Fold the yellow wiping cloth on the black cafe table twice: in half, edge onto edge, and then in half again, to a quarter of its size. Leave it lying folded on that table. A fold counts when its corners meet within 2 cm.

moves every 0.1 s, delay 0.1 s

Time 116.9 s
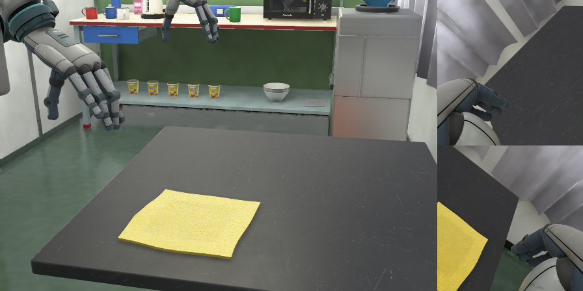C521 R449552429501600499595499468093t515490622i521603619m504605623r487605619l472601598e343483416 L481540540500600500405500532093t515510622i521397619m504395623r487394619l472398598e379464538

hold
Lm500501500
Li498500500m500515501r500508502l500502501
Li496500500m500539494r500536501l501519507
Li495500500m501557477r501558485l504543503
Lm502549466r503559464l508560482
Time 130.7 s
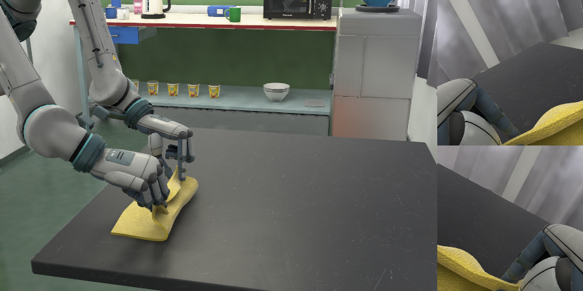C521 R473596439532593520594471482000t516536621i517554620m507532573r492530566l483531559e387492453 L478597469523592469406529518000t516465621i518447620m507467573r492471567l483469559e415489527

R492506503500499497500t500505499i501493498 L491506503e504505500
Rm500500501l501500501 Li501508497l501500501e502502500
R500501500500500500500r499500500l501500502
Rm500500502
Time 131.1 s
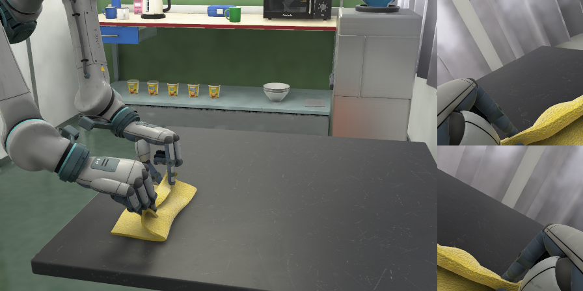C521 R469598440537591520592466483000t516536621i517554621m507532572r492529565l483531557e388493455 L474599470528591469408534517000t516464621i517446621m507467574r492471566l483469559e417491527

Rl501500502
R499500500 L500500500
R495500502500500497500 L496501501499500496500e500503497
R490501504499500493500r500500499e500501499 L491502502498500492500e499505494
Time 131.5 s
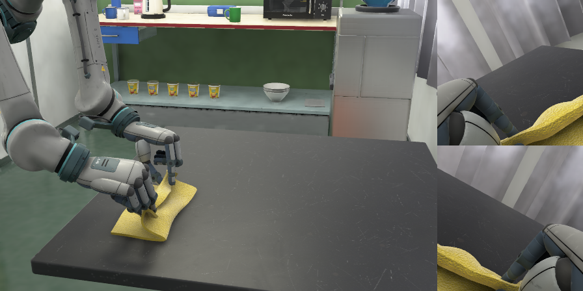C521 R469598440538590520592465483000t516536622i517554620m507532573r492529566l483531559e388493455 L474599470528591469408535517000t516464621i517446620m507467574r492471566l483469559e417491527

R488502504498500491500e500503495 L489504503498500491500e499507492
R489503503498500491500l500500502e501505494 L490504502498500492500t500495499e499508491
R493503502499500494500t499503499i500497499m500501503r500500502e502504496 L493503501499500495500t499498499i500504499m500499503r500499502l501500503e499505494
Rt499496500i499507502m500502508r500500503l500501505 Lt499504500i499494501m500498508r500500505l500500504e500502497
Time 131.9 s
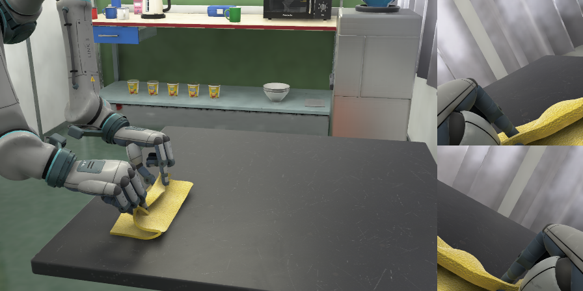C521 R465598441548586518588455484000t516536622i517554620m507532573r492529566l483530559e389494454 L471600471538586466412545516000t516464621i517446620m507467574r492471566l483469559e416493524

Rt499491500i498514502m500502511r499502510l500502510 Lt499509500i498487502m499498511r499498509l500499507
Rt499491500i498514502m499503510 Lt499509501i498486502m499497510
Rr499501506 Lt500506501r499498506l500500503
Rt500498500 Lr500499503l500500502
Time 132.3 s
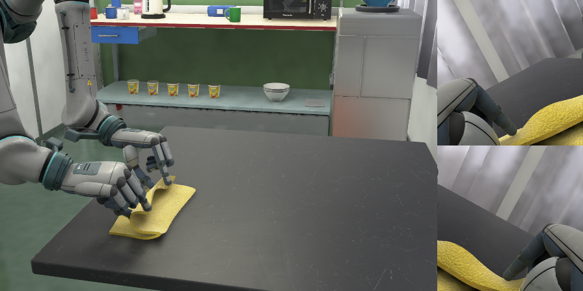C521 R464598442549585518587453484007t515528622i515566623m507535584r491531576l482532568e389494453 L470600471540585466413547516007t515472622i515434623m506465585r491469575l483468565e416494524

Rr500500501l500500502 Li500499500l500499505
hold
hold
hold
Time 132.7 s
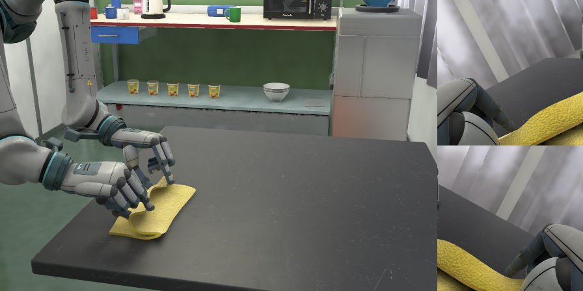C521 R464598442549585518587453484012t515526622i515569623m506536587r491531578l482532570e389494453 L470600471540585466413547516012t515474622i515431623m506463587r491468579l482468570e416494524

Ll500500501
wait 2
R505500499501500507500t500497500i500503500 L505498500501500506500t500503500i500497500
R510499498503500514500t500495500i500505500 L509497499503500513500t500505500i500494500
R509499498503500516500t500495500i500505500 L508498499503499516500
R502502499503500516500 L502501500503500516500
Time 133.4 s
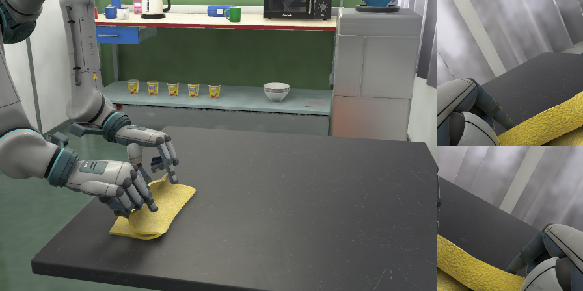C521 R466598441541589519591462484015t515524622i515572623m506536587r491531578l482532570e388492453 L472600471532589468409538517016t515477622i515428623m506463587r491468579l482468570e418492528

R496502500503500516500 L497501500503500516500
R490501501503500516500 L491501501503500515500
R484500503502500512500 L484500502502500512500
R481499504501500508500 L480500504502501509500t500501500
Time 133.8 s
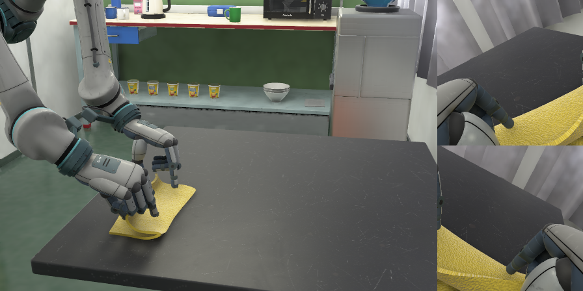C521 R464600442518596523597486482020t515521622i515574623m506536587r491531578l482532570e383489445 L470601471510595472403515517020t515479622i515425623m506463587r491468579l482468570e420489534

R478498505501500505500 L478499505501500506500
R479496504501500503500t500498501i500502500 L479496505501500503500t500502500i500498500
R480492503 L481492504
R482487504t500498500i500502500 L482487503t500503500i500496500
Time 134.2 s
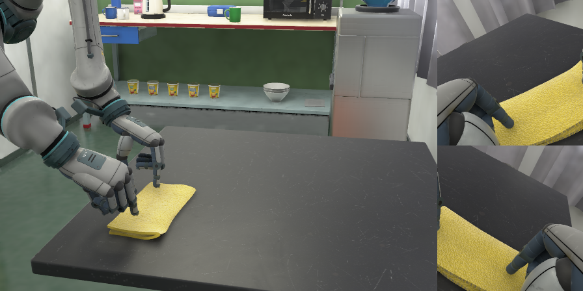C521 R455598443510596524598494482020t515520622i515575623m506536587r491531578l482532570e378485443 L461600473501596473402506517021t515480622i515425623m506463587r491468579l482468570e416484535

R485480504t500497500i500503500 L484481503
R487477503 L487477503
R492484502 L492484501
L497494500
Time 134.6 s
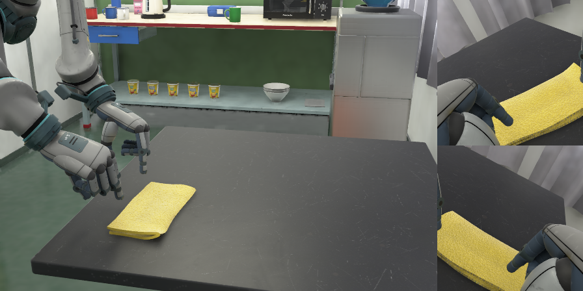C521 R448591444510596524598494482025t514517622i515578623m506536587r491531578l482532570e371477444 L454592474501596474402506518025t514483622i515422623m506463587r491468579l482468570e410477537

Rt501500500
hold
hold
hold
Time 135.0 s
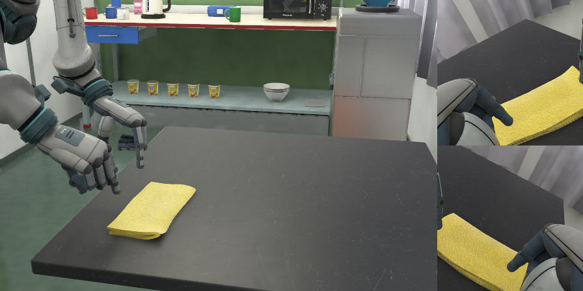C521 R448589444510596525598495482026t515516622i515578623m506536587r491531578l482532570e369476443 L453591474500597474402505518025t514483622i515421623m506463587r491468579l482468570e408476538

hold
hold
hold
hold
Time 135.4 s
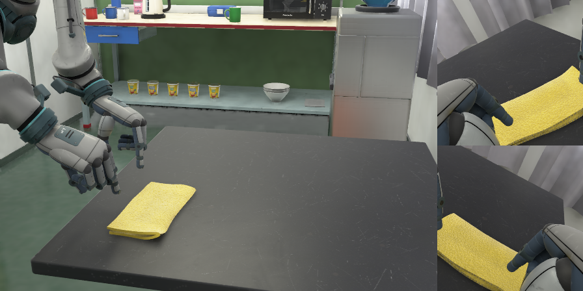C521 R448589444510596525598495482026t515516622i515578623m506536587r491531578l482532570e369476443 L453591474501597474402505518025t514483622i515421623m506463587r491468579l482468570e408476538

hold
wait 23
Le512504512
Le526510524
Le532516530
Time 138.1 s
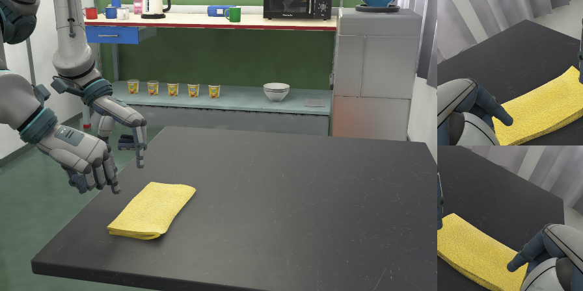C521 R448589444510596525598494482026t515516622i515578623m506536587r491531578l482532570e369476443 L453591474501597474402505518025t514483622i515421623m506463587r491468579l482468570e413478543

Le533520532
Le531524532
Le529527530
Le526530529
